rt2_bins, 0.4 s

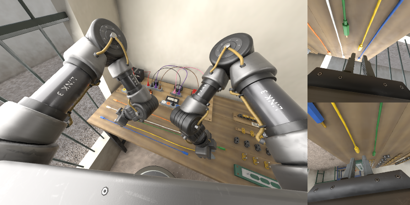R 267 -260 46, -19 -64 -75, 96 -28 0, 21. L 414 241 46, 19 64 -74, -96 28 0, 21. Base. Camera 126 6 577, 62 5 -78, 8 -100 0

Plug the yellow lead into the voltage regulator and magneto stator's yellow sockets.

0 129 128 110 128 128 131 206 130 127 110 128 128 126 206 128 128 128
